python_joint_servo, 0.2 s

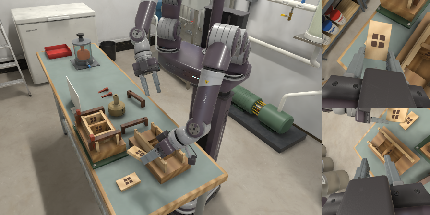R joints -19 -8 55 93 72 32 -80, 414 53 290, 23 61 -76, 66 -67 -34, 36. L joints 17 59 0 97 -96 -41 6, 565 188 141, 41 -56 -72, -91 -25 -33, 49. Torso joints 832. Base. Camera 982 615 782, -60 -55 -58, -69 72 3
right.servo_j([-0.331, -0.137, 0.960, 1.624, 1.259, 0.563, -1.404])
right.gripper.move(0.036)
left.servo_j([0.294, 1.034, 0.001, 1.699, -1.680, -0.722, 0.107])
left.gripper.move(0.049)
torso.move(0.832)
base.move(0.000, 0.000, 0.000)

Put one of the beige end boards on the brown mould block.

right.servo_j([-0.332, -0.138, 0.960, 1.624, 1.259, 0.562, -1.404])
left.servo_j([0.324, 0.988, 0.028, 1.739, -1.727, -0.840, -0.136])
left.gripper.move(0.039)
